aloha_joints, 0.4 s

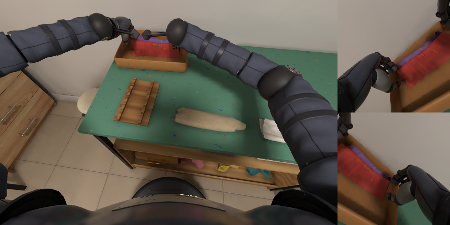R joints 73 14 -73 78 17 -73 64, 722 -27 873, 38 -8 -92, 93 0 38, 27, tips 15 26 124, 21 68 125, 4 68 125, -13 68 121, -28 71 109. L joints 90 38 -98 82 40 -40 58, 745 176 874, 38 0 -92, -90 20 -38, 27, tips 15 -26 125, 21 -68 125, 4 -68 125, -13 -68 122, -28 -70 109. Torso joints 562. Base. Head 0 58. Camera 119 0 1259, 53 0 -85, 0 -100 0
[1.563, 0.659, -1.703, 1.427, 0.697, -0.704, 1.017, 0.28, 0.015, -0.026, 0.125, 0.021, -0.068, 0.125, 0.004, -0.068, 0.125, -0.013, -0.068, 0.122, -0.028, -0.070, 0.109, 1.280, 0.241, -1.279, 1.361, 0.298, -1.273, 1.119, 0.28, 0.015, 0.026, 0.124, 0.021, 0.068, 0.125, 0.004, 0.068, 0.125, -0.013, 0.068, 0.121, -0.028, 0.071, 0.109, 0.562, 0.000, 0.000, 0.000, 0.002, 1.014]

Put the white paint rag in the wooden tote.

[1.658, 0.652, -1.708, 1.413, 0.936, -0.777, 0.851, 0.29, 0.015, -0.026, 0.125, 0.021, -0.068, 0.125, 0.004, -0.069, 0.125, -0.012, -0.068, 0.122, -0.027, -0.070, 0.109, 1.354, 0.228, -1.237, 1.348, 0.442, -1.350, 1.039, 0.28, 0.015, 0.025, 0.124, 0.021, 0.068, 0.125, 0.004, 0.068, 0.125, -0.013, 0.068, 0.121, -0.028, 0.071, 0.109, 0.563, 0.000, 0.000, 0.000, 0.003, 1.013]
